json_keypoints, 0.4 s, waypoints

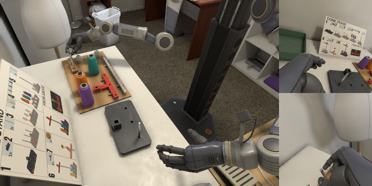R 616 -425 103, 78 18 -60, 23 -97 0, 10, tips 15 29 124, 15 65 126, 7 43 74, -10 40 66, -21 39 59. L 573 298 170, -9 -82 -57, -99 11 0, 96, tips 15 12 123, 21 -106 124, 4 -106 125, -13 -107 122, -28 -104 102. Base. Camera 843 442 663, -44 -53 -72, -79 61 3
{"right": {"points": [522.1, -446.6, 175.1, 612.3, -409.9, 103.3, 619.1, -439.1, 103.3], "thumb": [14.8, 29.0, 124.1], "index": [15.2, 64.7, 125.6], "middle": [6.5, 43.3, 73.9], "ring": [-9.7, 39.9, 66.0], "little": [-21.2, 39.1, 59.3]}, "left": {"points": [583.1, 395.7, 238.7, 515.2, 303.7, 170.2, 630.6, 291.5, 170.4], "thumb": [15.0, 12.0, 123.1], "index": [21.1, -105.7, 124.2], "middle": [4.0, -106.2, 125.3], "ring": [-12.5, -106.9, 121.6], "little": [-28.1, -104.4, 102.2]}, "base": [0.0, 0.0, 0.000]}

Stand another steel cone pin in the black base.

{"right": {"points": [522.7, -446.9, 175.5, 613.3, -414.7, 102.9, 618.1, -435.1, 102.9], "thumb": [14.8, 34.8, 124.2], "index": [16.3, 56.4, 125.7], "middle": [6.4, 43.2, 73.4], "ring": [-9.8, 39.9, 66.2], "little": [-21.0, 39.1, 59.4]}, "left": {"points": [583.1, 395.5, 238.8, 515.2, 303.5, 170.3, 630.6, 291.3, 170.4]}, "base": [-0.1, -0.1, 0.000]}
